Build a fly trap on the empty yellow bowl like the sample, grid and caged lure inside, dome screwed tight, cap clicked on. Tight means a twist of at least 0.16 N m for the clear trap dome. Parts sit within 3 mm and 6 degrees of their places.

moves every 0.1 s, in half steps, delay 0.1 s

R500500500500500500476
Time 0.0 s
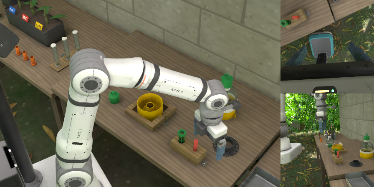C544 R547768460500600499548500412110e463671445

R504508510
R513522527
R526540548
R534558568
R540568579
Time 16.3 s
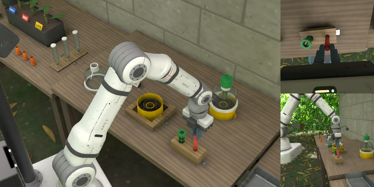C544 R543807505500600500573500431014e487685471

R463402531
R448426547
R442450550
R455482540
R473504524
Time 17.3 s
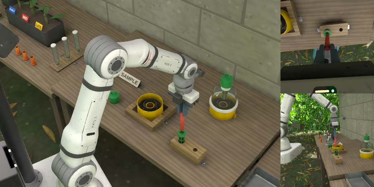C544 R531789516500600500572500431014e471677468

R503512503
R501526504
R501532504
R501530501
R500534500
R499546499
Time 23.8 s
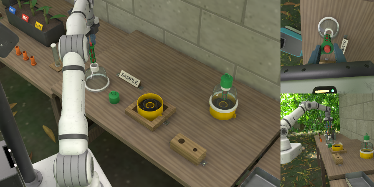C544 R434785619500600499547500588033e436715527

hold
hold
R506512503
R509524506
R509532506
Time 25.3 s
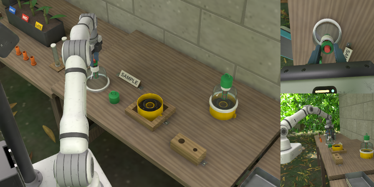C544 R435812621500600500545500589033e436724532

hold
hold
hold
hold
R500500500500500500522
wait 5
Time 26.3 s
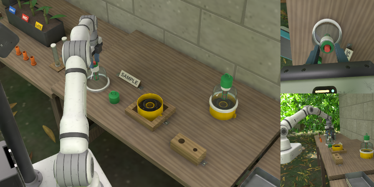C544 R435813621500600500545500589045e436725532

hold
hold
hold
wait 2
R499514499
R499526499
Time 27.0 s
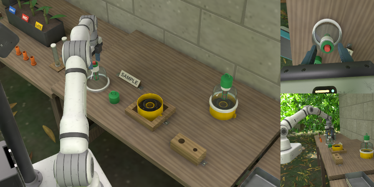C544 R435813621500600500545500589055e436725532

R499534499
R500530500500500500478
R500522500
R500510500
hold
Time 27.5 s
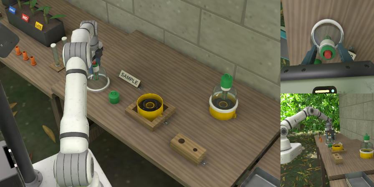C544 R434820620500600500545500589050e436728533

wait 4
R500500500500500500490
hold
hold
R500480500500490500500
R504456496500480500500
R517428486501470499500
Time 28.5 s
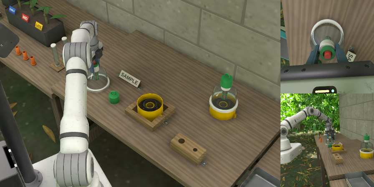C544 R434820620500600500544501590039e436728533

R535420470500466500500
R558426456500462500500
R573442443500462500500
R583460436500462500500
R584472432500462500500
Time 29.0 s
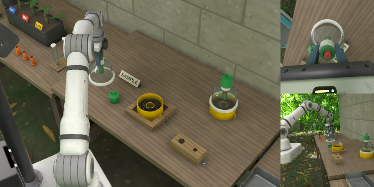C544 R445803612500600500515500599039e441712524

R587482432499460499500
R587484432499460499500
R589484430499460499500
R589484430501462499500
R589486430501462499500
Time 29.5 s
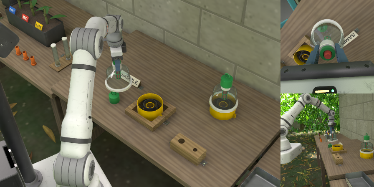C544 R466798595500600500481500598039e451698512

R586486433500462500500
R584488434499460499500
R582492437499460499500
R577500439499460499500
R569506444500462500500
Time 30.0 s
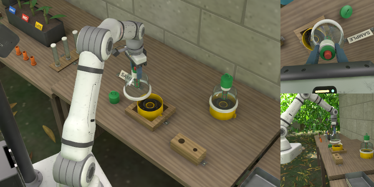C544 R488795578500600500449500586039e460690501

R552516459500468500500
R532520476500478500500
R513516490499488499500
R503506497
hold
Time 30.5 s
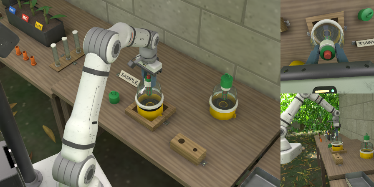C544 R499798569500600500430500572039e465689498

hold
hold
R501510501
R501522501
R501526501
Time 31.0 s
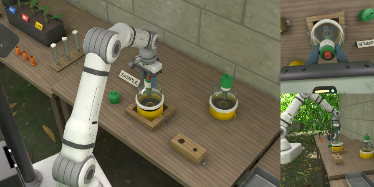C544 R499800569500600500430500571039e465690498

R501520501
R501514501
R500514500
hold
hold
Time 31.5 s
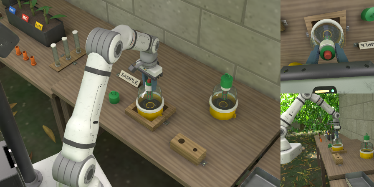C544 R500804569500600499430501571039e466692500

hold
R500504500501522501500
R500504500501550501500
R499504499501582501500
R499504499501604501500
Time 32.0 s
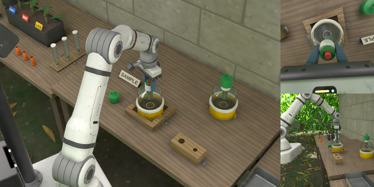C544 R500804569500600499447501585039e467692500

R499504499501616501500
R500504500501620501500
R500504500501620501500
R500504500501620501500
R499504501501618501500
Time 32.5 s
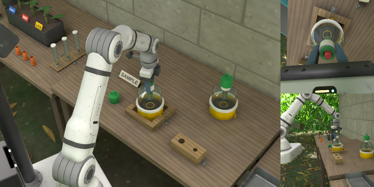C544 R500804569500600499542501591039e467692500

R499504501501618501500
R499504501501620501500
R499504501501620501500
R499504501501620501500
R499504501501618501500
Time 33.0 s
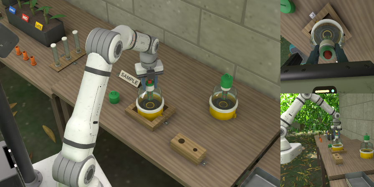C544 R499805569500600499599500511039e466692500

R500504503501620501500
R501504501501620501500
R501504501501620501500
R501504501501618501500
R501504501501618501500
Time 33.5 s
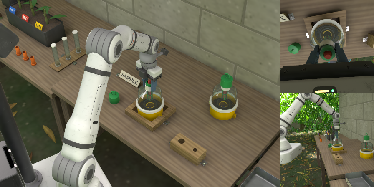C544 R499805569500600499561500421039e467692500

R501504501500620500500
R501504501500620500500
R500504500501616501500
R500504500501604501500
R500504500501588501500
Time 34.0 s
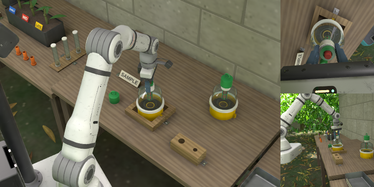C544 R499805569500600500465500406039e466692501

R500504500501570501500
R500504500501558501500
R500504500501550501500
R501504501500548500500
R501504501500540500500
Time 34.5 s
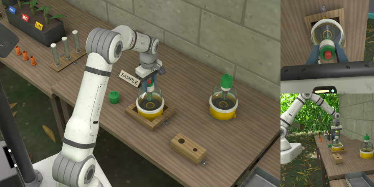C544 R499805569500600500423500436039e467692501

R501504499500532500500
R501504499500520500500
hold
R500504500
R500504500500508500500
hold
R500502500500508500517
R500500500
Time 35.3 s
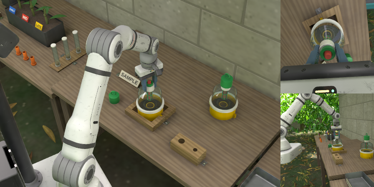C544 R499805569500600500414500449038e467692501

hold
hold
hold
hold
hold
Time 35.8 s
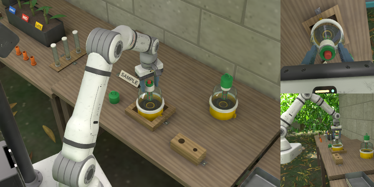C544 R499805569500600500412500452055e467692501

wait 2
R500478500
R500454500
R500430500500498500500
R496424501500494500521
R484440507500492500500
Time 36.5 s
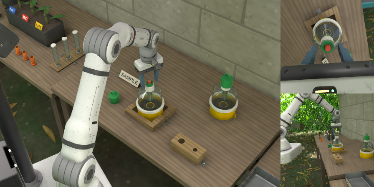C544 R499795569500600500413500451055e465689498

R469468514500490500500
R445504524500488500500
R428530536500488500500
R417552539500488500500
R415562540500490500500
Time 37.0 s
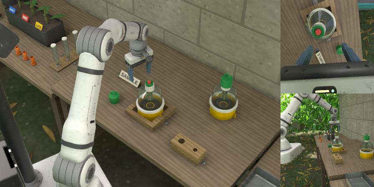C544 R488793575500600500418500443076e460688498

R418566540500490500500
R420564539501490501500
R424564537501488501500
R428564533501488501500
R435566532500488500500
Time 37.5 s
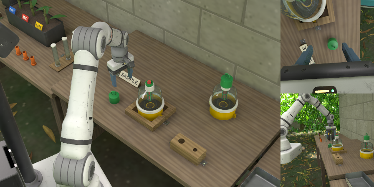C544 R468810585500600500423500436076e453696509

R442564527500490500500
R461556520500492500500
R476542510501494501500
R490524504501496501500
hold
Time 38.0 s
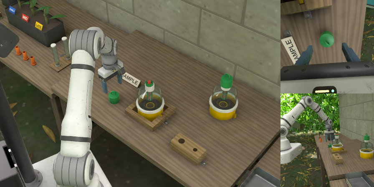C544 R457824590500600500428500430076e448705518

R500500500
hold
hold
R503518500
R503538500
R504554501
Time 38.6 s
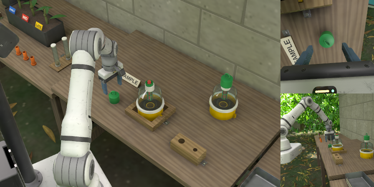C544 R457826590500600500429500430076e448706519

R503556503
R501556501
R500550500
R500542500
R500536497500500500466
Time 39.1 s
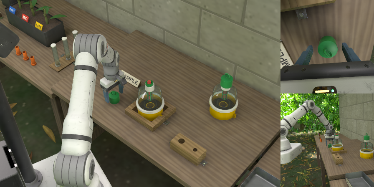C544 R457840590500600500429500430076e449713525

R500522500
R500510500
R500502500
hold
hold
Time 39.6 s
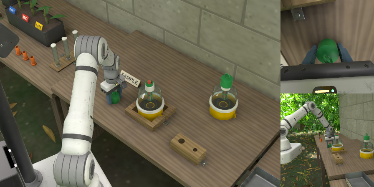C544 R457844590500600500429500430050e449717527

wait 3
R500476500500506500490
R501450499500510500500
R506416497500516500500
R511396494500520500500
R521384490500522500500
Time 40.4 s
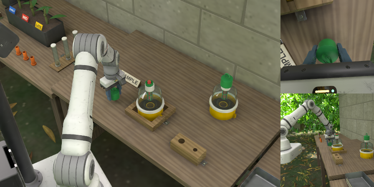C544 R458835590500600500424500434049e449711523

R530384484500520500500
R542390477499520499500
R554396471499522499500
R568408466499522501500
R578420461499522501500
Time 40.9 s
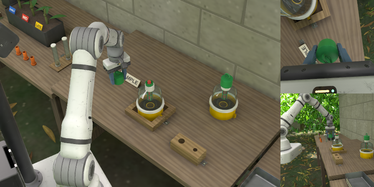C544 R466807586500600500414500450049e451696510

R587434457500520500500
R590442454499520499500
R592452453499522499500
R587462457500522500500
R572482464500520500500
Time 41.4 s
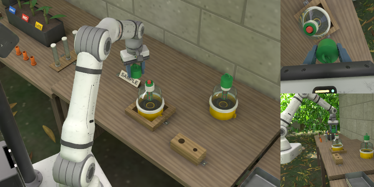C544 R488790575500600500406500467049e459687497

R552500473500520500500
R530524484499522499500
R513538496499522499500
R501542501500516500500
R499536501500512500500
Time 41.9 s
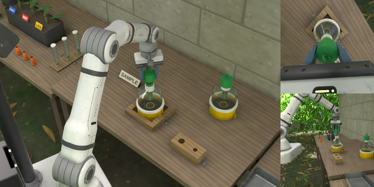C544 R500792569500600500401500485049e464687495

R499522499
hold
hold
hold
hold
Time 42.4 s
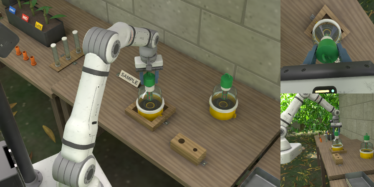C544 R499797569500600500400500490049e465689497

R501502501
R501504501
R500508500
R500510500
R500514500
R501516499
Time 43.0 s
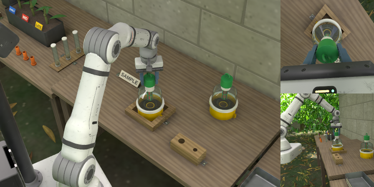C544 R499798569500600500400500490049e465690498

R501518499
R500520500
R500522500
R501528501
R501530501
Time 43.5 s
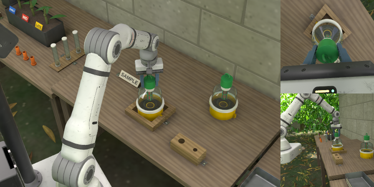C544 R500801569500600500400500490049e466690499

R501528501
R500520500
R500508500
R500500500
R500492500
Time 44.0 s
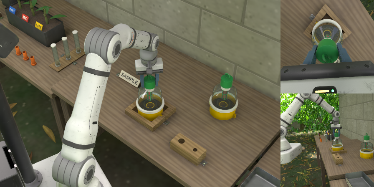C544 R500801569500600500400500490049e466690499

R500490500
hold
hold
hold
R500500500
R500502500500500500526
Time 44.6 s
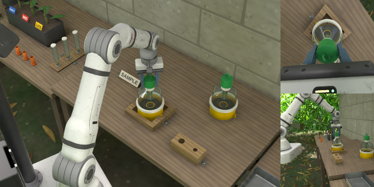C544 R500800569500600500400500490049e466690498

R500502500
hold
hold
hold
hold
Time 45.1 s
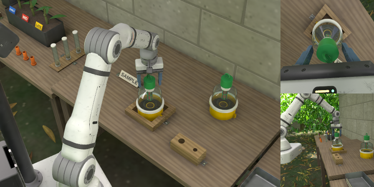C544 R500800569500600500400500490075e466690499

R500496500
R500478500
R500452500
R499426499
R499410499
R499402499
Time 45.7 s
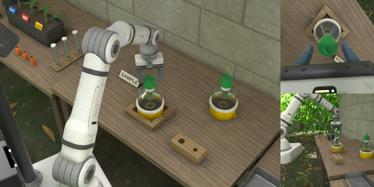C544 R500792569500600500400500490075e464688495

R499406499
R500424500
R500448500
R500474500
R500490500
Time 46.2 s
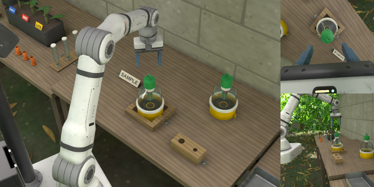C544 R500771569500600500400500490075e461683489

hold
hold
hold
hold
hold
